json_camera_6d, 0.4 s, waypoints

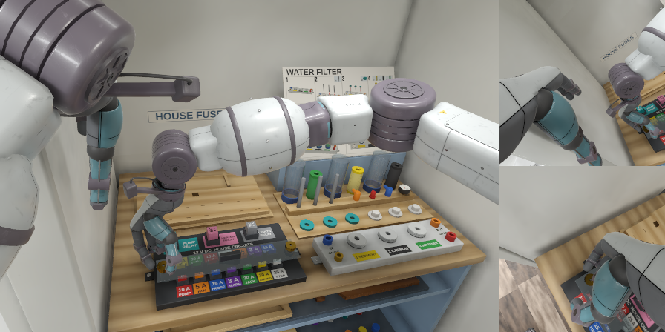R -190 214 712, 22 97 8, -70 10 70, 40, tips 22 17 145, 22 99 146, 9 54 93. L -210 -13 460, -25 72 65, 32 70 -64, 119, tips 22 14 152, 30 -130 154, 6 -130 154. Base. Camera 650, 7 -85 -52
{"right": {"position": [-0.190, 0.214, 0.712], "rotation": [-0.676, 0.207, -0.707, -0.704, 0.100, 0.703], "gripper": 0.040, "thumb": [0.022, 0.017, 0.145], "index": [0.022, 0.099, 0.146], "middle": [0.009, 0.054, 0.093]}, "left": {"position": [-0.210, -0.013, 0.460], "rotation": [0.912, -0.046, 0.407, 0.322, 0.696, -0.642], "gripper": 0.119, "thumb": [0.022, 0.014, 0.152], "index": [0.030, -0.130, 0.154], "middle": [0.006, -0.130, 0.154]}, "base": [0.000, 0.000, 0.000]}

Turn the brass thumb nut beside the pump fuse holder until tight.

{"right": {"position": [-0.160, 0.208, 0.726], "rotation": [-0.676, 0.203, -0.708, -0.706, 0.093, 0.702], "gripper": 0.039, "thumb": [0.022, 0.017, 0.145], "index": [0.022, 0.099, 0.146], "middle": [0.009, 0.054, 0.093]}, "left": {"position": [-0.207, -0.014, 0.459], "rotation": [0.912, -0.045, 0.408, 0.321, 0.697, -0.641], "gripper": 0.119, "thumb": [0.022, 0.014, 0.152], "index": [0.030, -0.130, 0.154], "middle": [0.006, -0.130, 0.154]}, "base": [0.000, 0.000, 0.000]}
